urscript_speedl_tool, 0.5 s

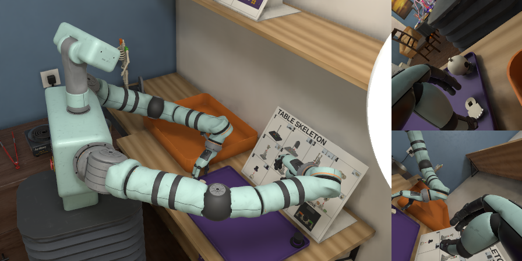R 269 797 926, -18 87 47, -31 -50 81, 25, tips 13 21 105, 17 58 105, 4 58 105. L 37 1015 1155, -1 100 -1, 59 1 81, 49, tips 12 -9 104, 18 -70 105, 4 -70 105. Base. Camera 1059, 1 57 82, 100 -2 0

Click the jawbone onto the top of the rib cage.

speedl(in_tool([0.000, 0.000, 0.000, 0.00, 0.00, 0.00]), a=5) # right
rq_move(175) # right
set_thumb([0.000, 0.000, 0.000]) # right
set_index([0.000, 0.000, 0.000]) # right
set_middle([0.000, 0.000, 0.000]) # right
speedl(in_tool([0.000, 0.000, 0.053, 0.00, -0.01, -0.01]), a=5) # left
rq_move(100) # left
set_thumb([0.000, 0.000, 0.000]) # left
set_index([0.000, 0.000, 0.000]) # left
set_middle([0.000, 0.000, 0.000]) # left
set_base([0.000, 0.000, 0.000])
